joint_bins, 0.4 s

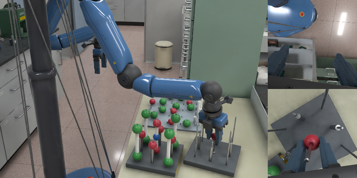R joints 45 23 75 16 -93 107, 484 -534 98, 25 14 -96, 49 -87 0, 30. L joints 0 -39 144 0 -105 -33, 196 216 148, 0 0 -100, 54 84 0, 94. Torso joints 785. Base. Camera -114 -1432 761, 27 87 -41, 96 -29 0

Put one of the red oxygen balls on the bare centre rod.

128 131 95 129 156 120 110 128 128 128 128 128 128 255 128 128 128 128
